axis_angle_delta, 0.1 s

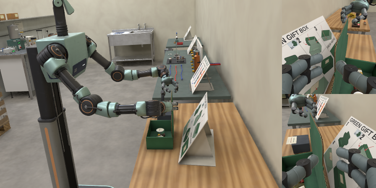R 670 -140 1064, 31 90 -31, 95 -29 11, 28, tips 0 -25 146, 12 19 147, -12 19 147. L 669 134 1064, 31 -89 -32, -95 -30 -10, 20, tips 0 19 146, 12 -18 147, -12 -18 147. Base. Camera 733 -1478 1599, -16 93 -32, 99 14 -7

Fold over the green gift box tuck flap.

right position: 0.0 0.0 0.0; rotation: -0.34 0.42 -0.84 0.1; gripper: 1.7; thumb: 0.0 0.6 -0.1; index: 0.0 -0.4 -0.1; middle: 0.0 -0.4 -0.1
left position: 0.0 0.0 0.0; gripper: 2.0; thumb: 0.0 0.0 0.0; index: 0.0 0.0 0.0; middle: 0.0 0.0 0.0
base: 0.0 0.0 0.0
